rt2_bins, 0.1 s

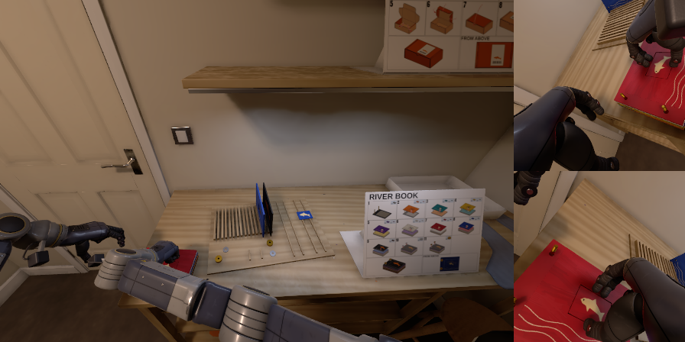R 471 264 55, 0 1 -100, 98 -20 -1, 38, tips 15 21 124, 24 73 125, 6 73 125, -10 40 62, -22 39 56. L 505 438 117, 0 0 -100, -72 70 -1, 63, tips 15 -8 125, 23 -86 126, 6 -86 125, -10 -40 66, -22 -39 60. Base. Camera 121 -6 665, 82 -9 -57, -11 -99 0

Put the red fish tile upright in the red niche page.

0 128 128 128 128 128 128 141 128 128 128 128 129 128 128 128 128 128 128 129 128 128 129 128 128 128 128 128 128 88 128 128 128 128 128 128 128 128 128 128 128 128 128 128 128 128 128 128
